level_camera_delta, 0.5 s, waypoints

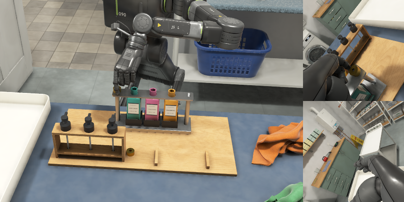R -408 397 1274, 15 18 -97, -98 17 -12, 96, tips 15 -12 123, 21 106 124, 4 106 125, -13 107 122, -28 104 102. L -77 763 1148, 0 100 0, 47 0 89, 47, tips 15 -6 124, 12 -92 125, 7 -44 74, -10 -41 66, -21 -39 60. Base. Camera 933, 2 59 81, 100 -3 0

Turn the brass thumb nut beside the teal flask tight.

R499500502500500500500 L487499530500501500498t500499500i504506501m500500500r500500499l500500500 B500500500
